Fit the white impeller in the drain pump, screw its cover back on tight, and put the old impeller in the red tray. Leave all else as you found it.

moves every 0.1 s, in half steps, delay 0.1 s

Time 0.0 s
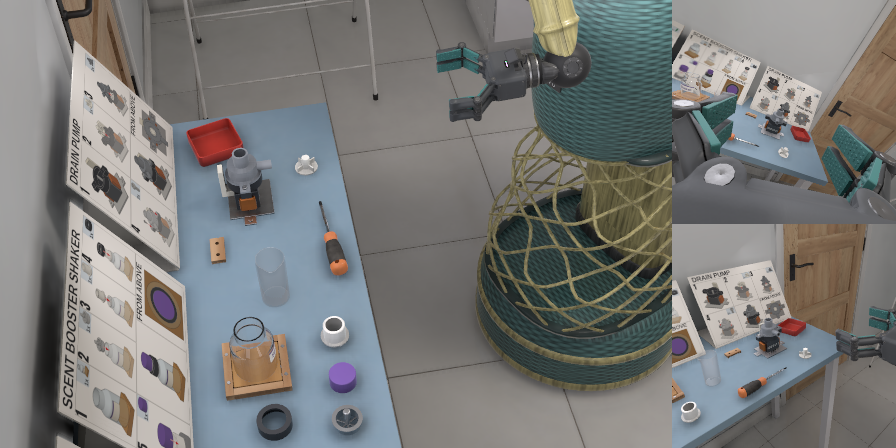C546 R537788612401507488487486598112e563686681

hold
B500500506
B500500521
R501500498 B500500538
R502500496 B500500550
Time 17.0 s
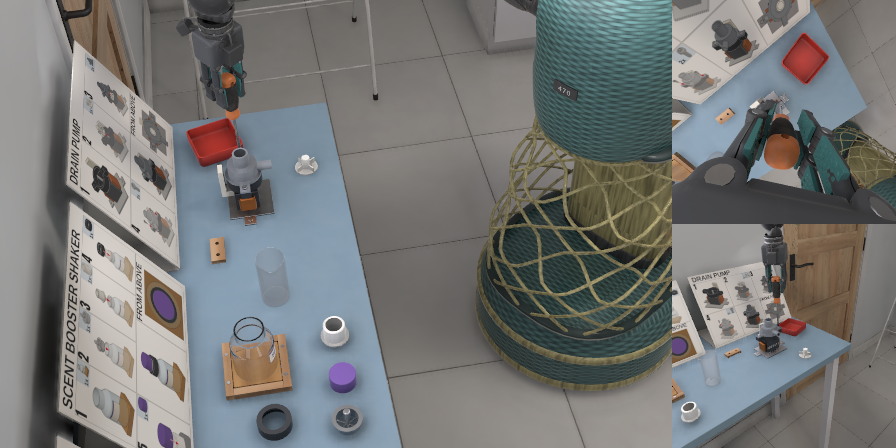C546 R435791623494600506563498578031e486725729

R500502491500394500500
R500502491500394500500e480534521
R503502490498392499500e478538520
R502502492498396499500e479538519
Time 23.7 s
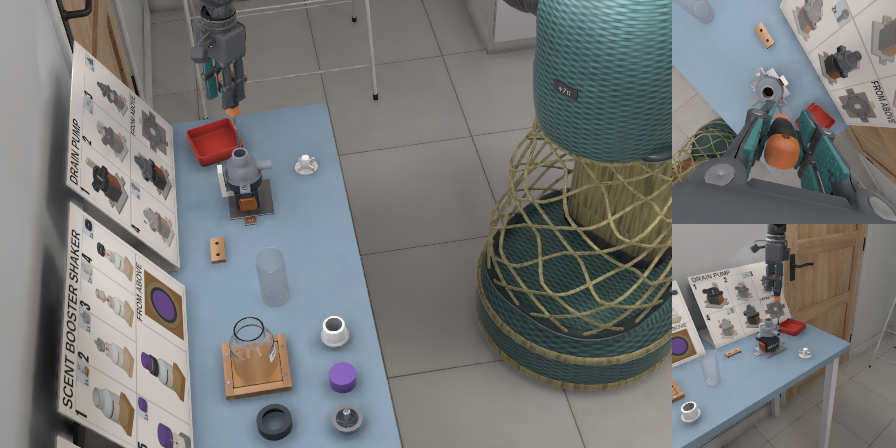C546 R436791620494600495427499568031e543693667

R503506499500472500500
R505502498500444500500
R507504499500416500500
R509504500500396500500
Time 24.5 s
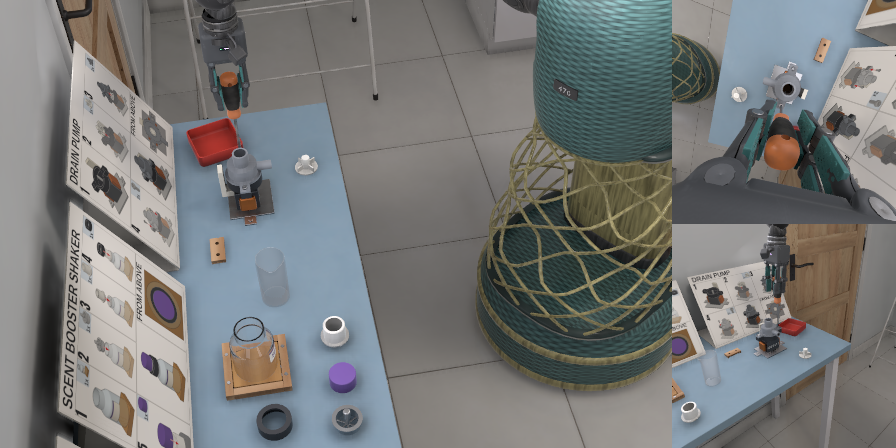C546 R438792620500600493404498471031e529691689

R506504505499386497500e431528575
R504504509499384497500e434534568
R504504509499386497500e439538559
R502504510499384497500
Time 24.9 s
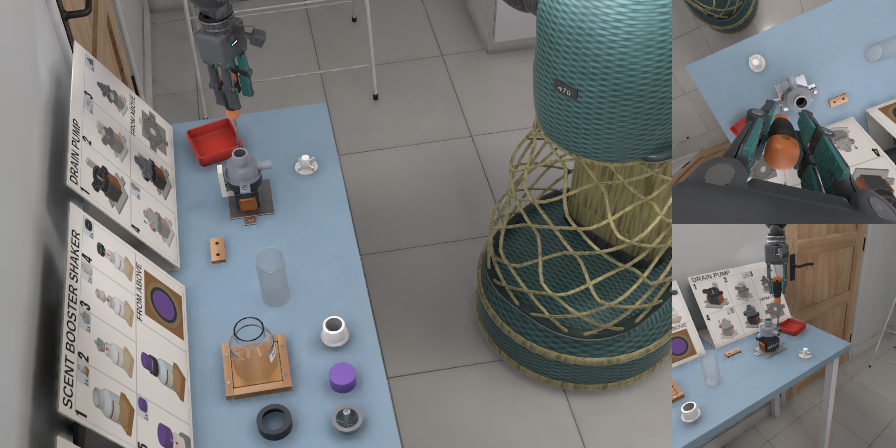C546 R439792621506600496461499408031e515697705

R500504509499386497500
R497504510499386497500
R495504509499386497500e451542540
R493504505499384497500e451544538
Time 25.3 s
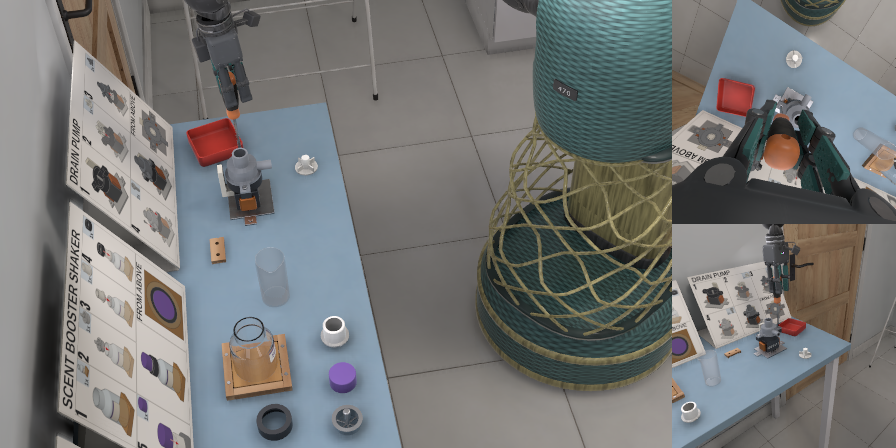C546 R439791623507600504554499416031e502707717

R491504504498386499500e457542532
R492504503498386499500e462538530
R493504501498386499500
R491504500499386497500
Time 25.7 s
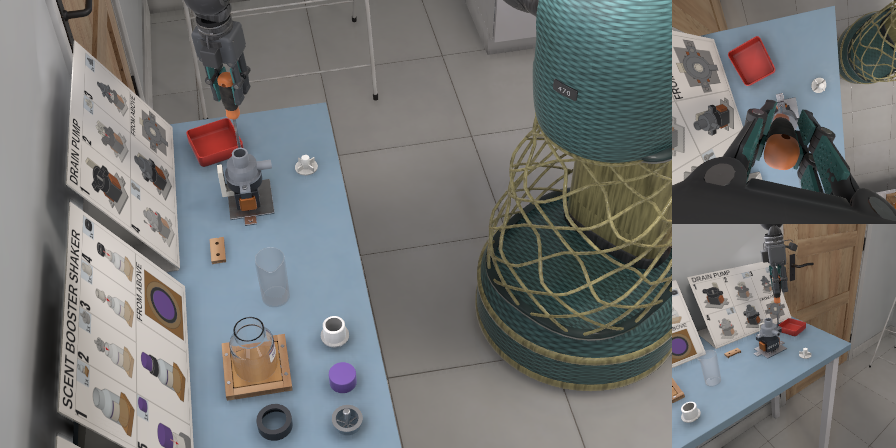C546 R437791624502600508597500477031e496713721

R491504495499386497500e467542526
R492504494499390497500e467542526
R494504495499392497500e471538526
R496504494499390497500e474536525
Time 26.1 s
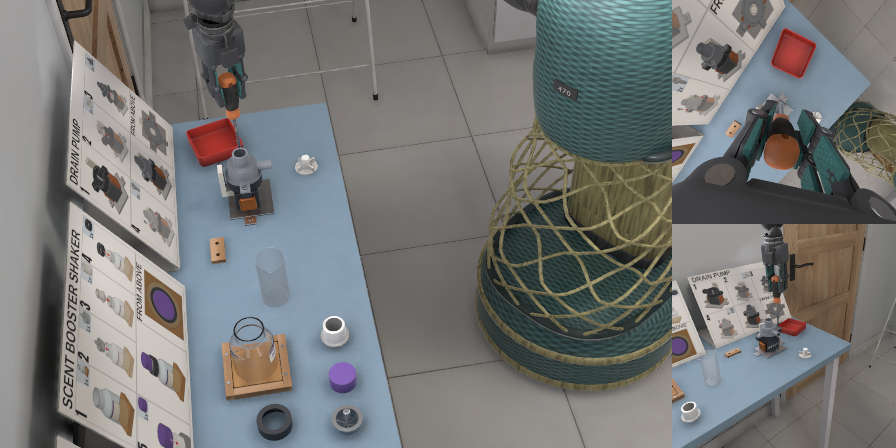C546 R435791624496600508581499558031e489720727

R498504490498390499500
R500504491500390500500e475538523
R501504489500392500500e474540520
R502504492499394497500e477538520
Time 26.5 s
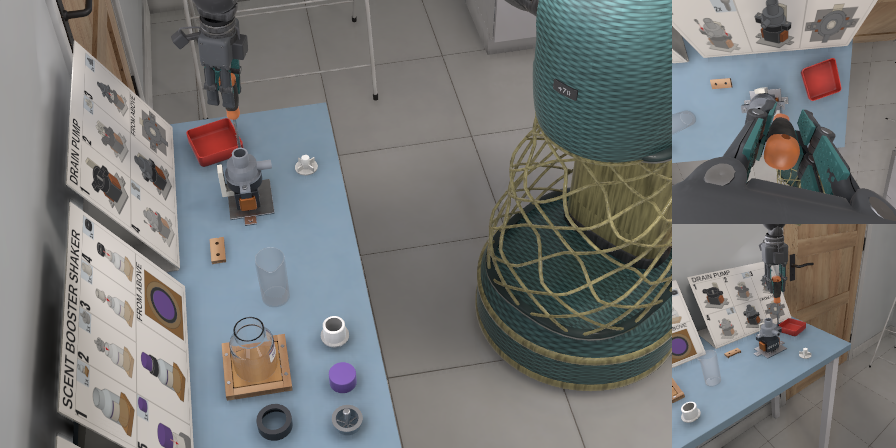C546 R435791622491600503512498599031e484727732

R504504493499398497500e479536519
R505504494498406499500e480534517
R507504495500420500500e485530512
R504504496500440500500
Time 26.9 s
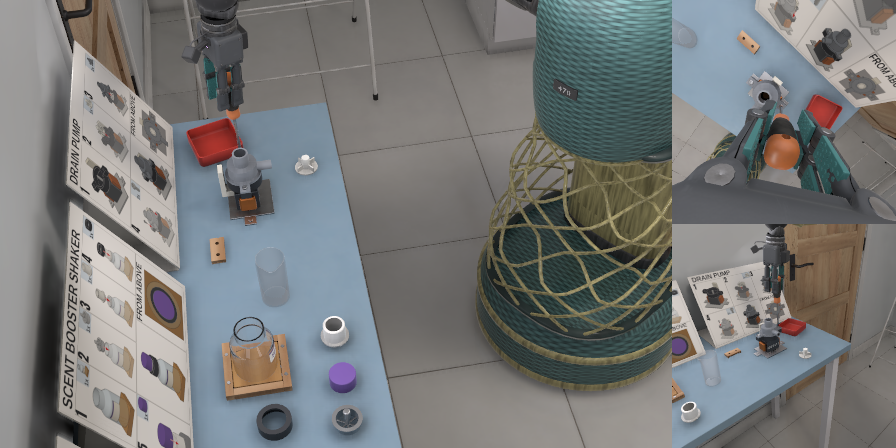C546 R435791620492600496440498580031e480735736

R504504497500460500500
R503504499500476500500
R502504501500488500500
R500504500
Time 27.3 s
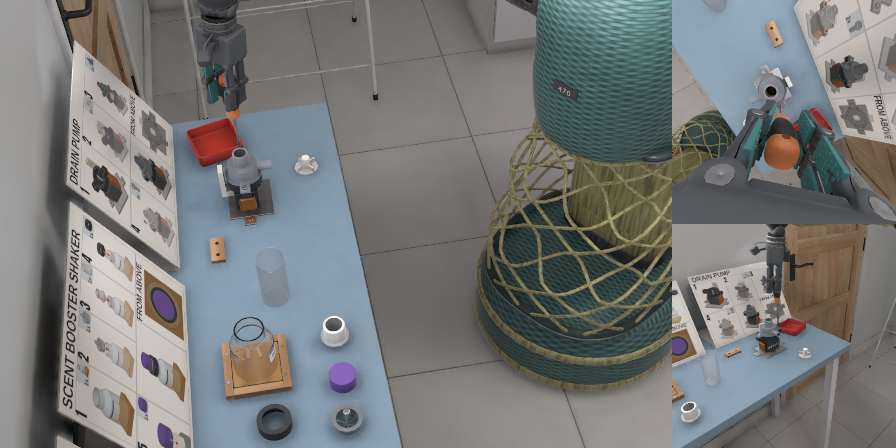C546 R436791620494600494417498556031e479738737

hold
hold
hold
R500496500
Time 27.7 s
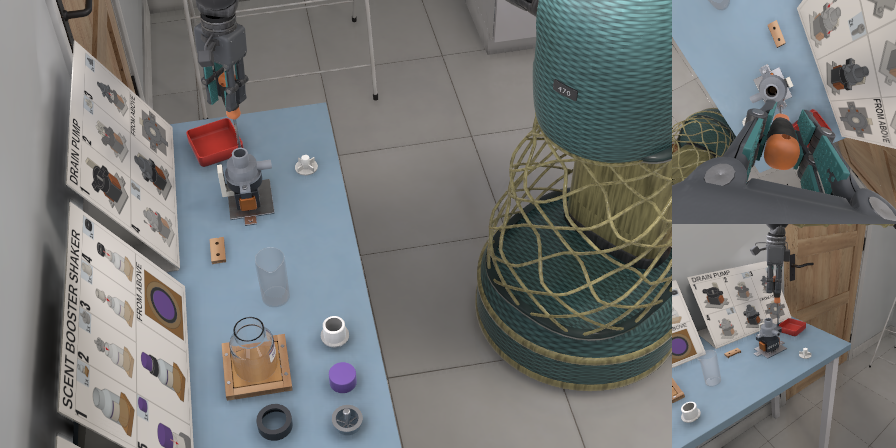C546 R436791620494600494416499554031e478738737

R500488500500504500500
R500484500500524500500
R499484502500548500500
R498490504502574501500e512476490
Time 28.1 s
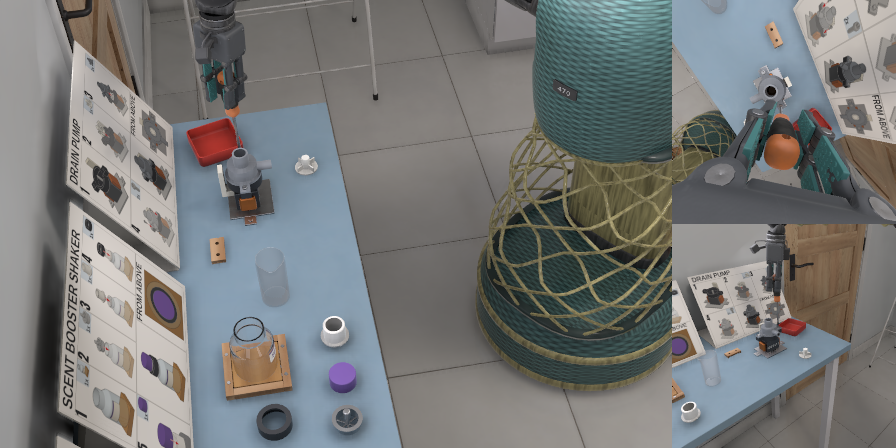C546 R435790620494600494420499560031e479737737

R497498505502594501500e514472485
R497500505500604500500
R498498508500604500500
R500496509502604501500e520468479
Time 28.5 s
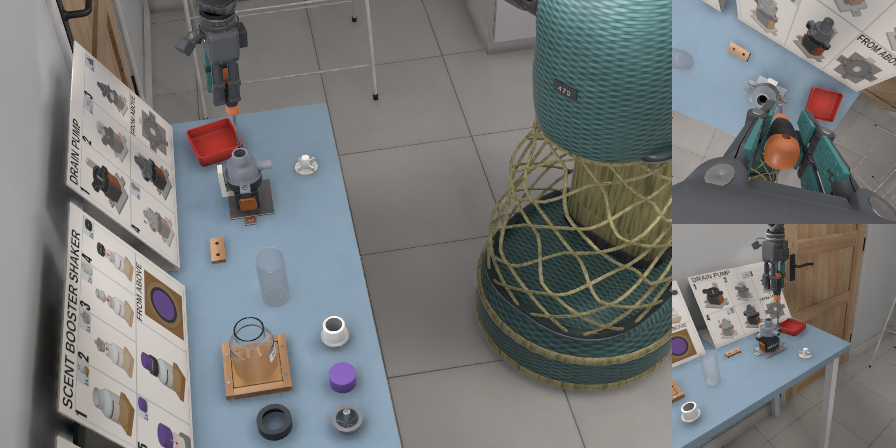C546 R434789621492600499475499597031e483730734

R503496508502604501500e519470480
R504500506500606500500
R505498507500608500500
R510498507503610499500e523468476
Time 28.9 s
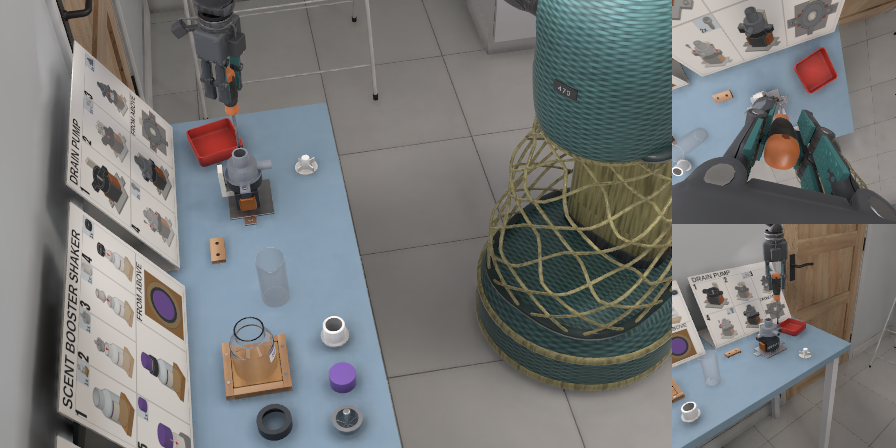C546 R435789623494600506561499579031e489721728

R508496506503610499500e523470476
R509500505500610500500e527468478
R511498501500610500500e530468477
R512496499502608501500e530468477
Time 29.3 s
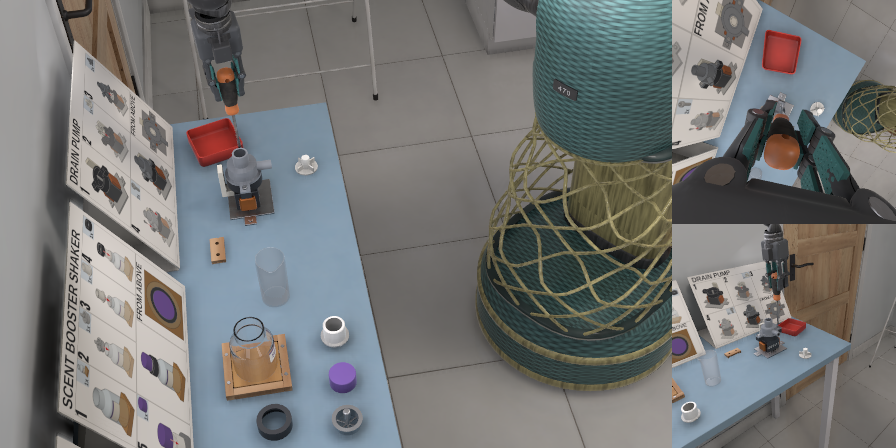C546 R436789624501600508600499507031e495714723

R510498498502610501500
R509498496500610500500
R509498496500610500500e533468474
R508498493500610500500e536468473
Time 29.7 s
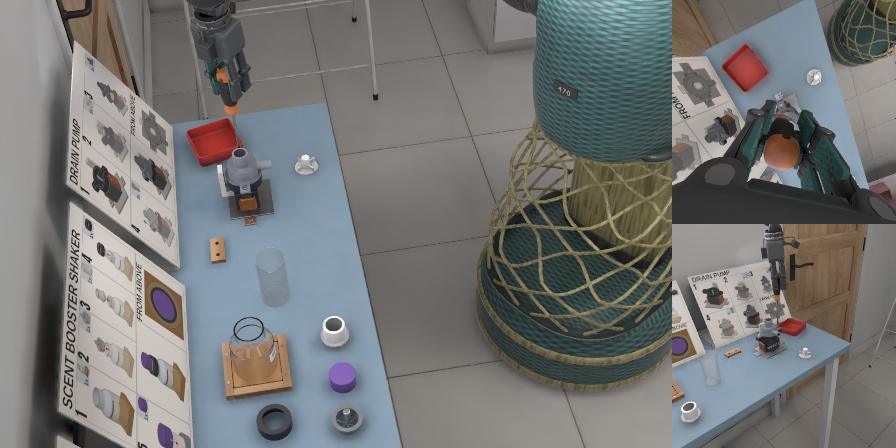C546 R438789624507600505572499431031e502706717

R506498492500610500500e540466469
R505498491502610501500e543464464
R503498490502610501500
R500498491500608500500
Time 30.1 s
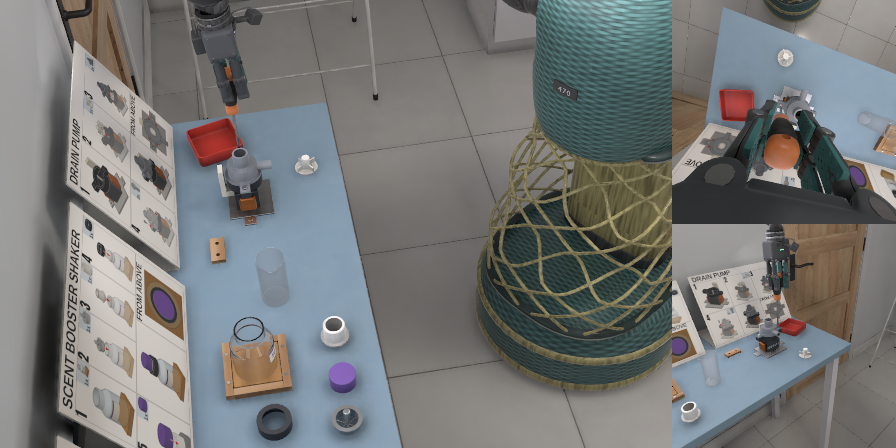C546 R439789622508600499506499400031e509701712

R498498490500608500500
R497496492502608501500e554472447
R495498493502610501500
R494500495501610503500
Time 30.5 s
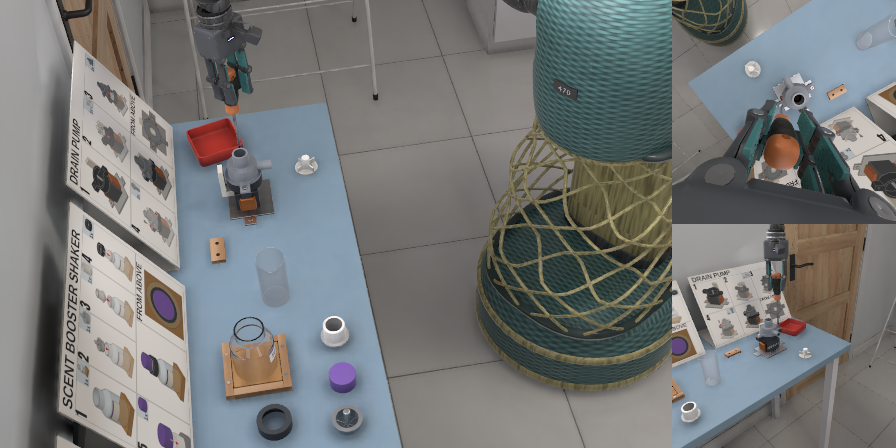C546 R439788620505600493423499436031e523693697

R493498496502610501500
R493496496502608501500e559492424
R491498500501608503500
R492500503499598502500
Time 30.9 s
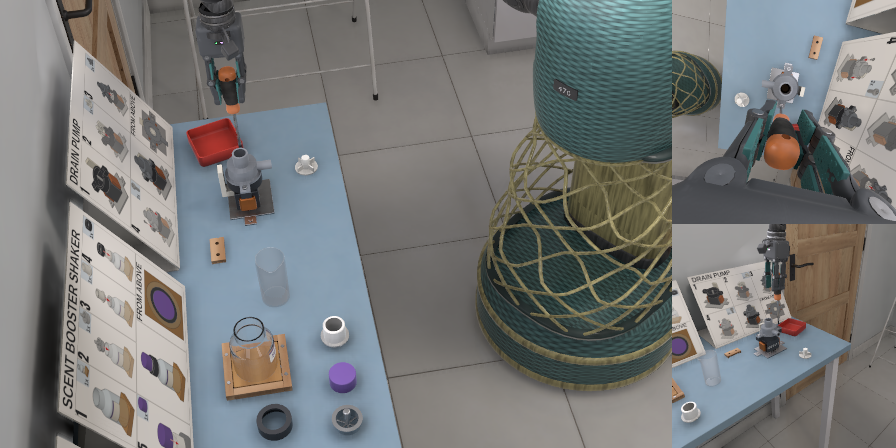C546 R437788619499600492400499504031e533690684

R495500502500582500500
R496500503502558501500
R496502503502536501500
R499504502500518500500
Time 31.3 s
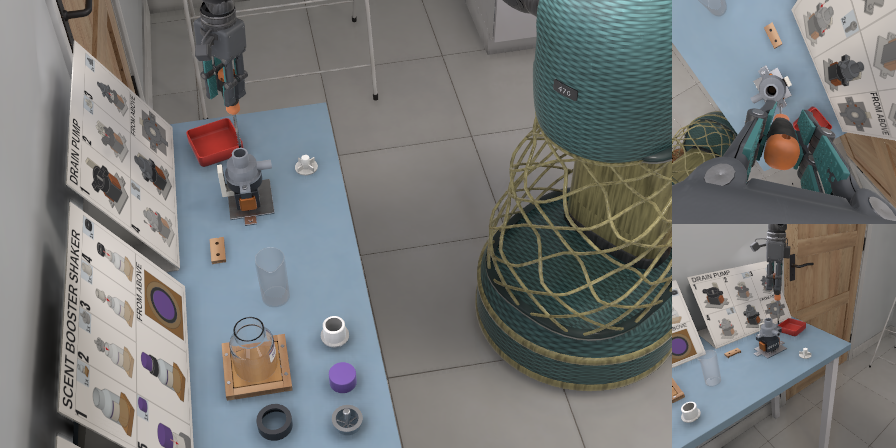C546 R436789620494600494421499562031e542692669

R502504501500506500500
hold
R501500498
hold
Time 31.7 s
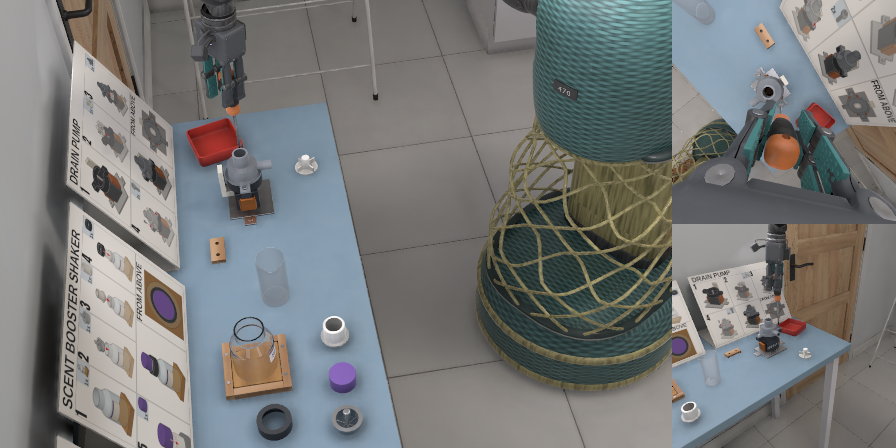C546 R436790620493600495427499568031e543692667

hold
R501502498
R501506498
R501508498
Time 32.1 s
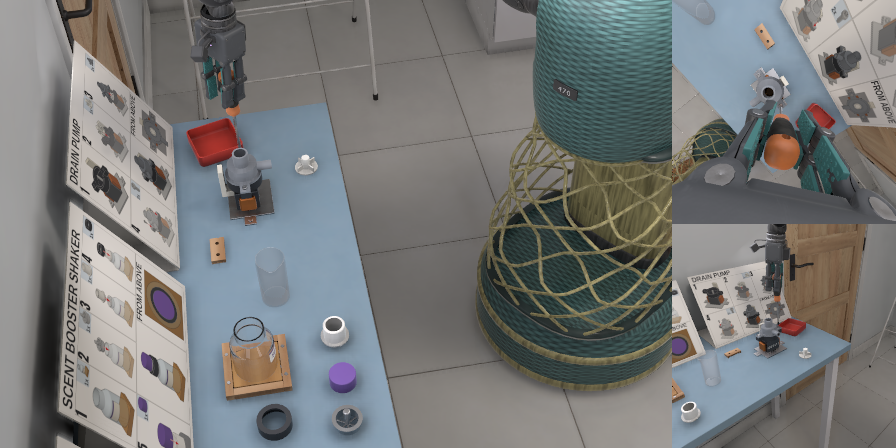C546 R436790620493600495427499568031e543693667

R501508498500496500500
R504506497500472500500e482494527
R505504498500444500500
R507504499498416499500
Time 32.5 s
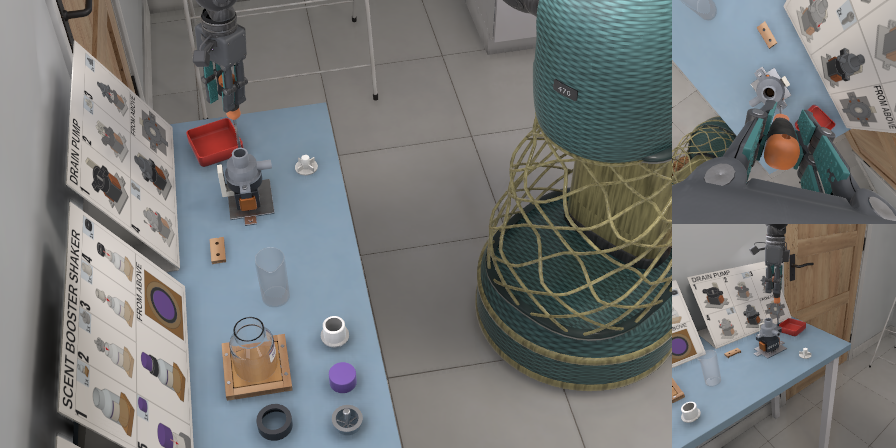C546 R436792619493600495421498561031e541692668

R509504500499396497500e440494591
R509504500499386497500e433502596
R508504502497386496500e431510593
R509504505497386496500e431518588
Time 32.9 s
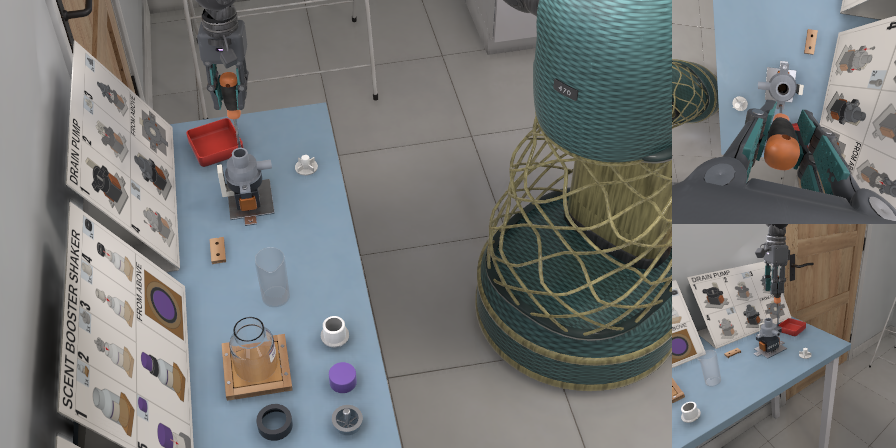C546 R438791619499600493402498482031e528692690

R508504506497384496500e431524584
R505504507497386496500e432530576
R505504507499386497500e435534566
R504504509498384499500e438536560
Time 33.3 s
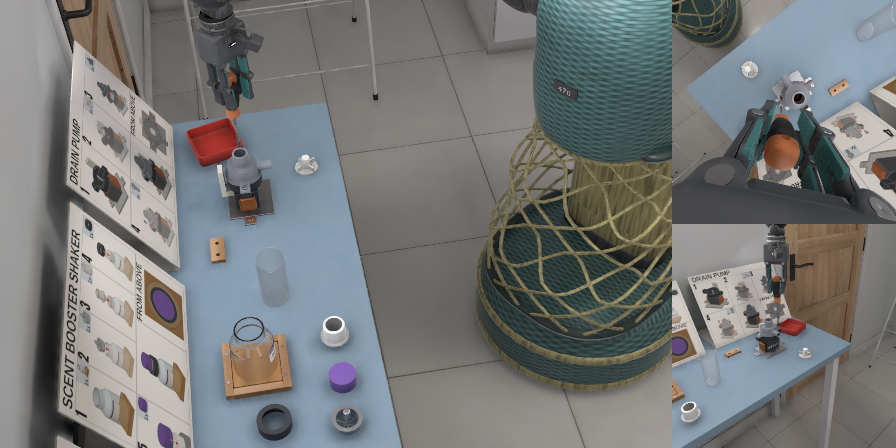C546 R439791621506600496451499413031e515697705

R502504510496386498500e443538554
R499504511497386496500e444542548
R495504509499384497500e447542543
R495504506498384499500e451540538
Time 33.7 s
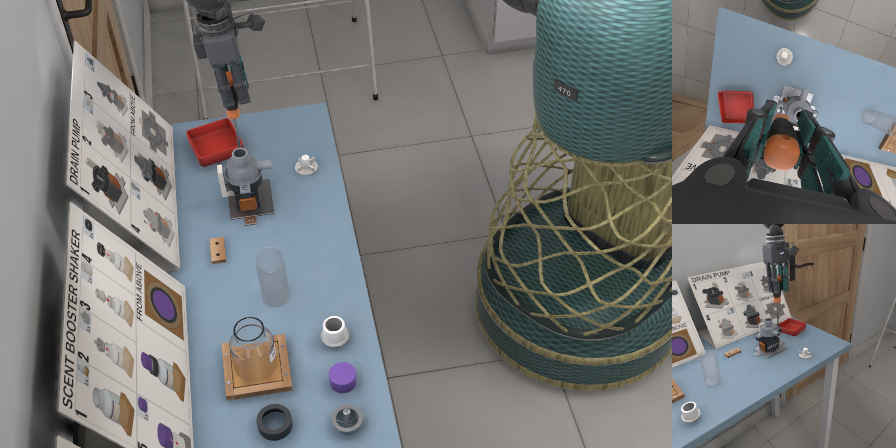C546 R439791622507600501524499403031e506703713

R493504505498386499500e456540534
R493504505496386498500e459540533
R491504504497386496500e461540532
R490504502498386499500e463540528
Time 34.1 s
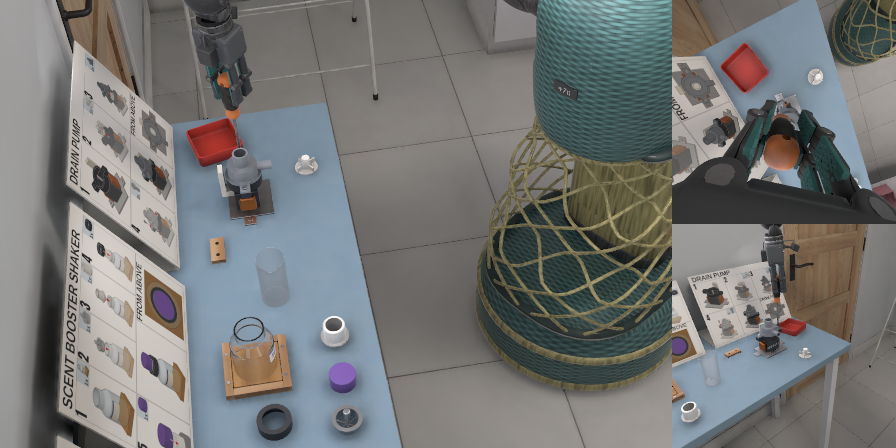C546 R438791624504600507590500456031e497711720

R492504498498386499500e466540528
R491504495498388499500e469538525
R491504495498390499500e472536524
R494504495498390499500e472536524
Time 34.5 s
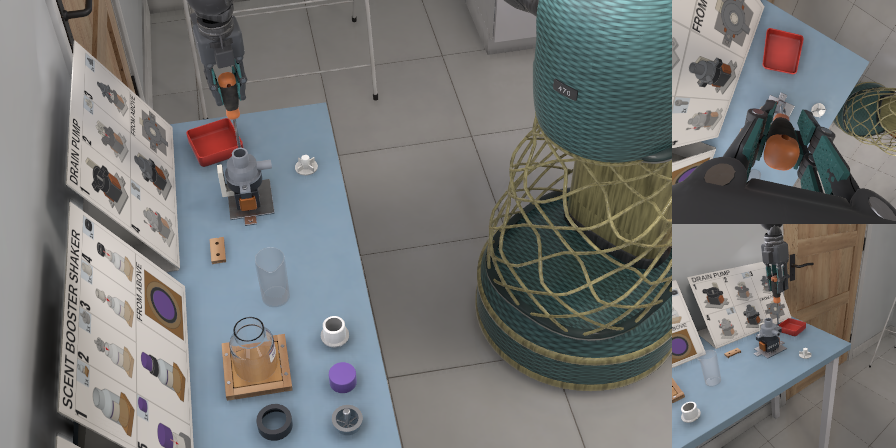C546 R436791624497600508592499540031e491719726

R495504493498390499500e472538524
R497504492498390499500e475536523
R498504490498392499500
R503504490498392499500e475538523
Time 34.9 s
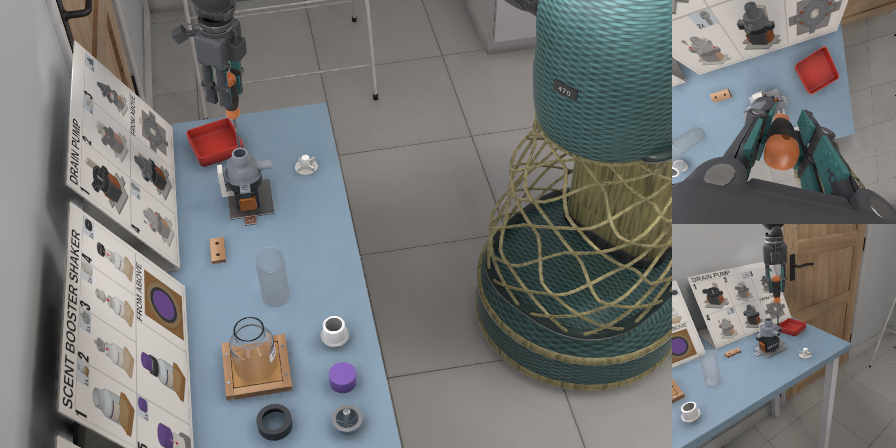C546 R434791622493600504532498595031e485726730

R503504490498394499500e475542523
R504504493498400499500e478538520
R504504493498406499500e482534518
R504504496498420499500e485528512
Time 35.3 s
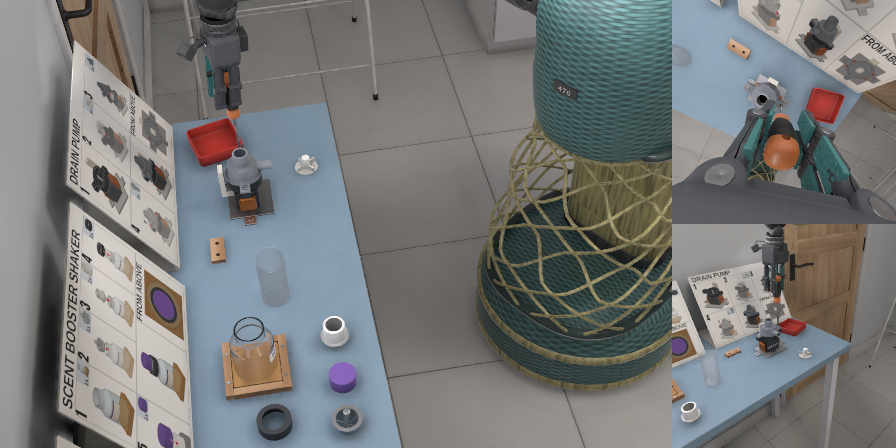C546 R435791620492600498455498589031e481733734

R504504496498438499500
R504504497497460501500
R501504498499478502500
R501504498500490500500
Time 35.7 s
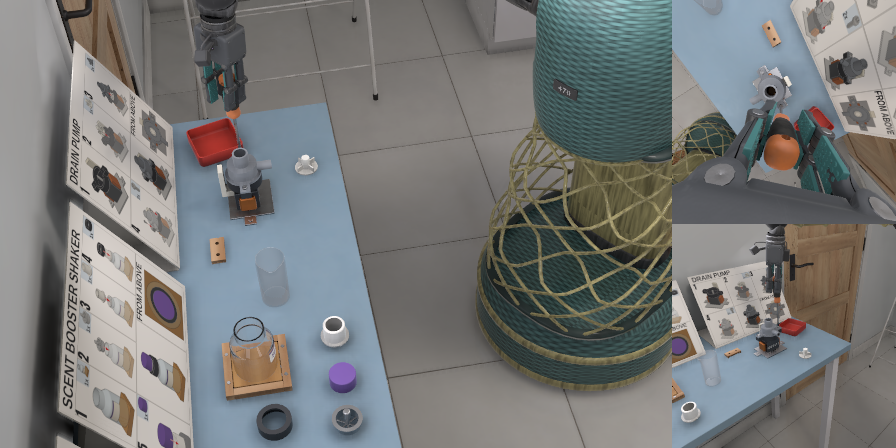C546 R436791620494600494419499559031e479738737

R501504498500496500500
hold
hold
hold
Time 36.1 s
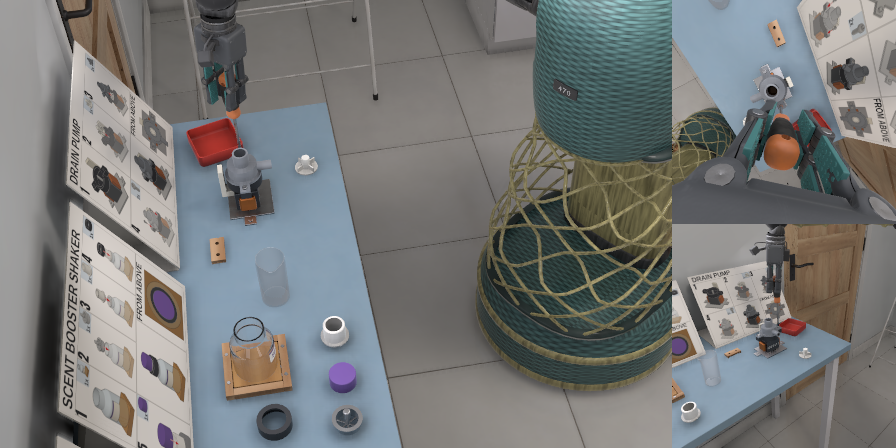C546 R436791619494600494416498554031e478738736

R500496500
R500488500500504500500
R499482502500524500500
R499484502500548500500e507486495
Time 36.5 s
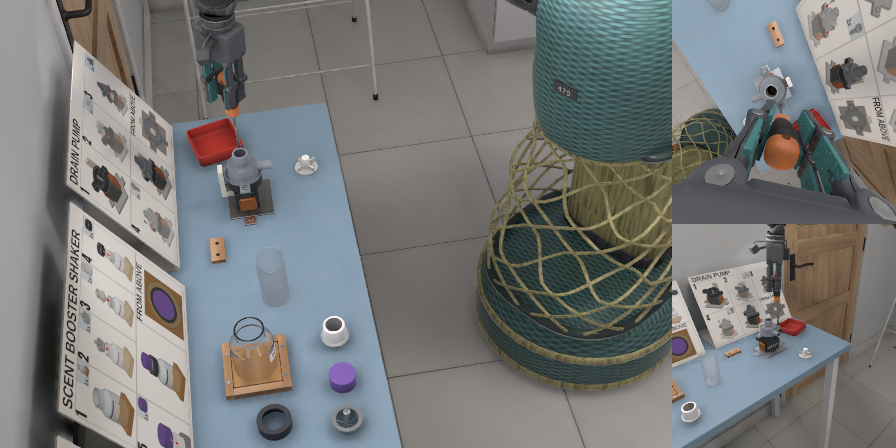C546 R435790620494600494418499557031e479737736

R498492504500574500500e511480492
R496498504500596500500e516470486
R496498507502602501500
R498496508502604501500
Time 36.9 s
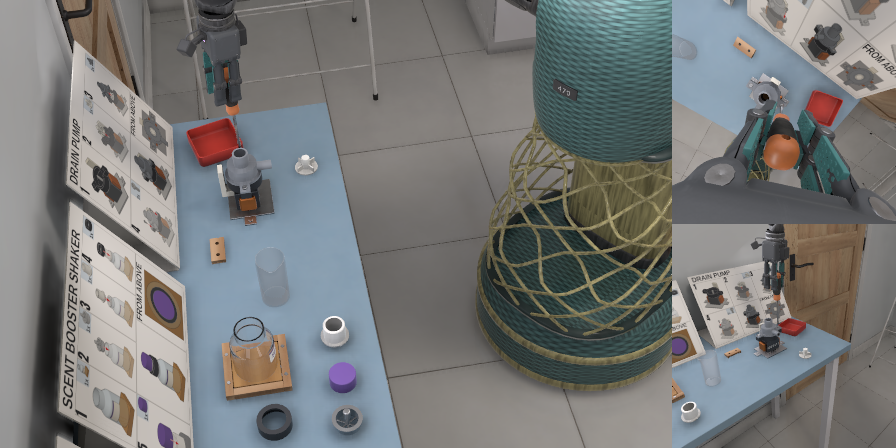C546 R434788621492600498466499594031e481733735

R503498508500604500500e520468483
R503498508500604500500
R503500508503606499500e520470479
R505498507503608499500
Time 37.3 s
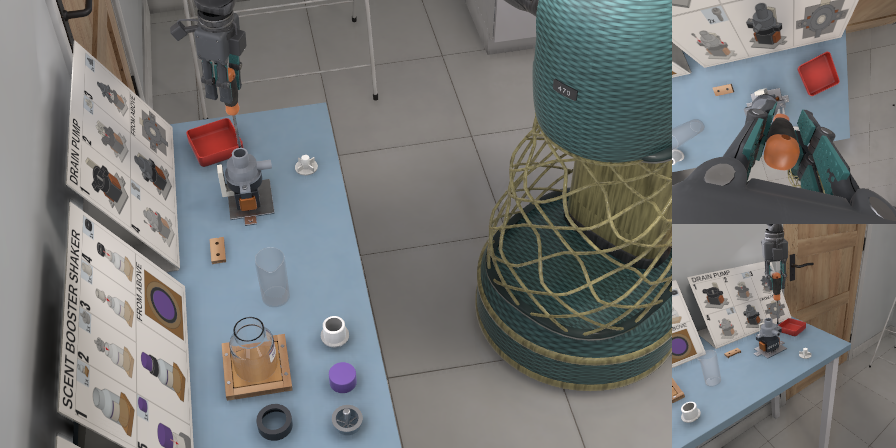C546 R435788623494600505552499585031e487723730

R508498506502610501500
R510498507502612501500e526466480
R511498505500610500500e525470481
R511498501500610500500e529468479
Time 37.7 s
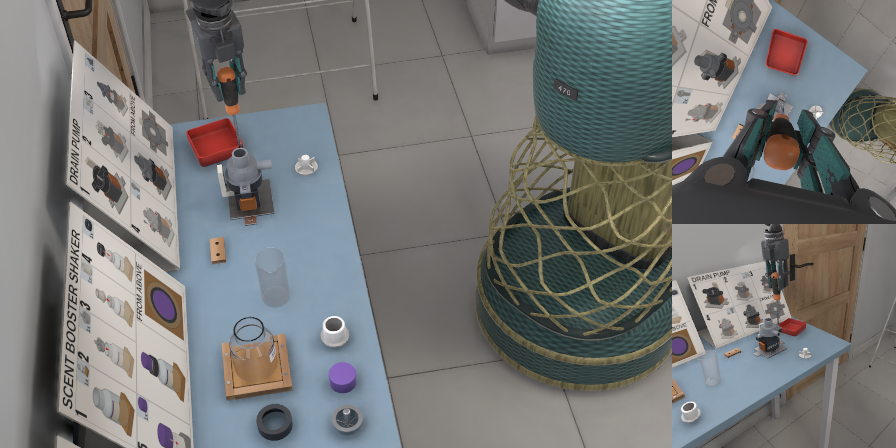C546 R436788624499600508596499528031e491718726

R510496498500610500500e531468475
R511498496502608501500e531466473
R511498496502610501500e533466474
R509498496500610500500
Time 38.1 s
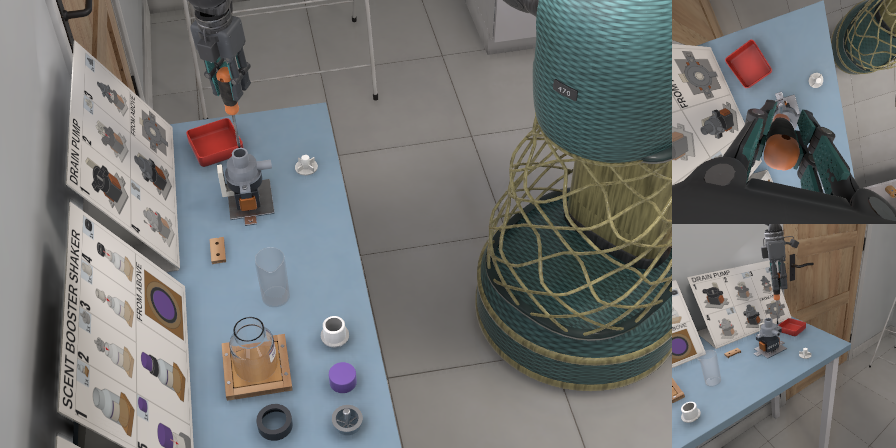C546 R438788624505600506585499447031e498710721

R508498493500610500500
R507498490500610500500e540464466
R505498489502608501500e540466464
R503498490500610500500e545466460
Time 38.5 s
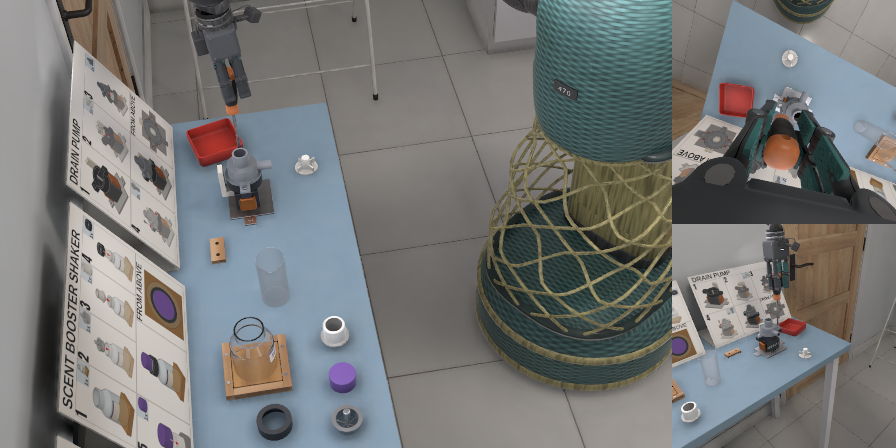C546 R440788622508600500517499402031e506703714

R500498491500610500500e550468454
R497498492500610500500e553470448
R496498491502608501500
R495498493502608501500e557474437
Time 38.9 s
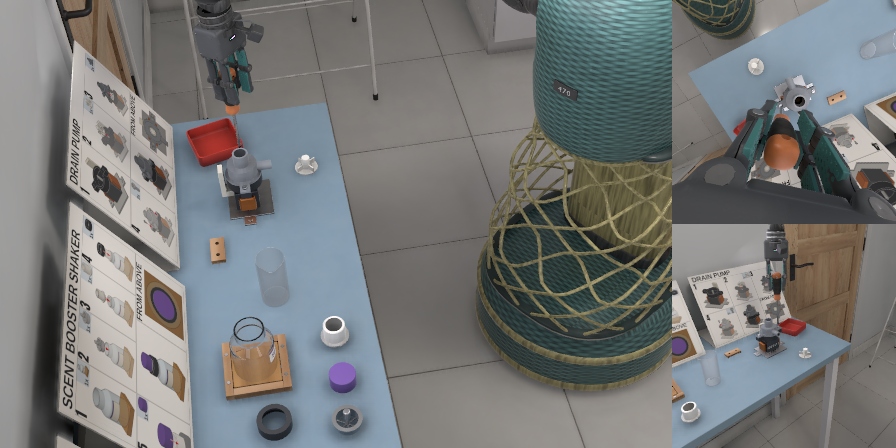C546 R439788620506600494438499422031e517696704

R495498493502610501500e559478433
R493498496502610501500e559484427
R492498498501610503500e560490421
R491498500501608503500
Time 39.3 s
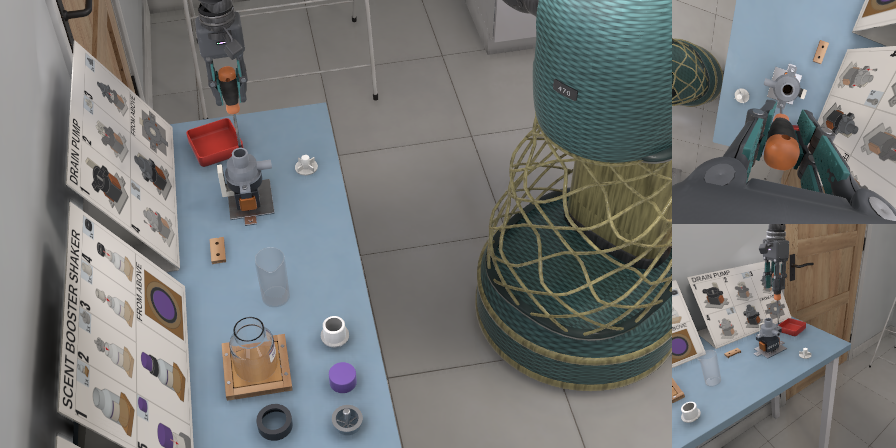C546 R438788619500600492400499494031e529691689

R493498501500596500500
R495500502500580500500
R495502502502560501500
R497502501502536501500
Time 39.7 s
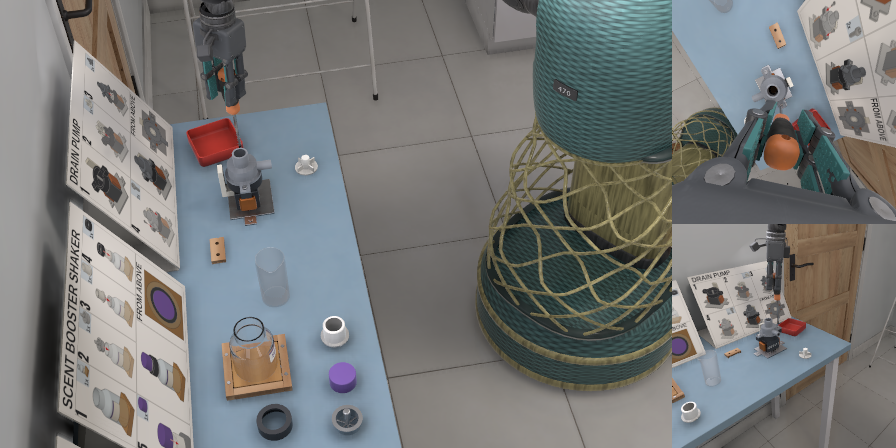C546 R436789619495600494419499558031e540691672

R500502500502518501500
R501504503
R502502501500502500500
hold
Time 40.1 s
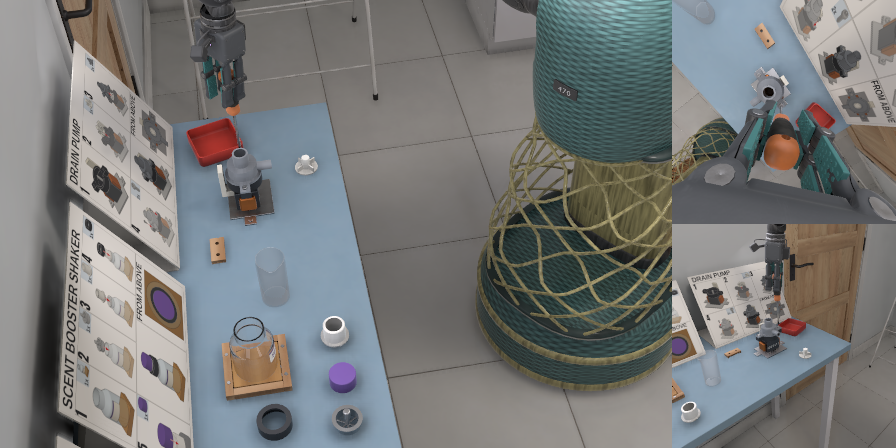C546 R436789620494600496427498568031e543693667

hold
R500502500
R501506498
R501510498
R503508499500494500500
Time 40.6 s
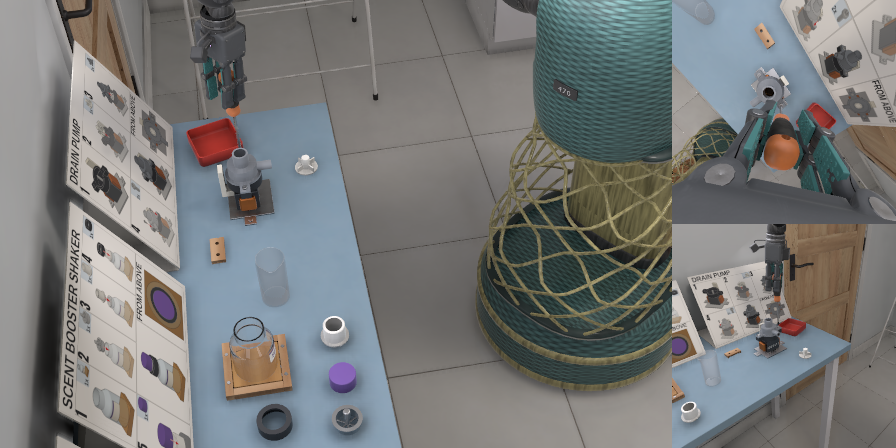C546 R436790619494600495427499568031e543693667

R503506499500470500500e482492531
R505504498498444499500
R507504499498416499500
R509504500499396497500
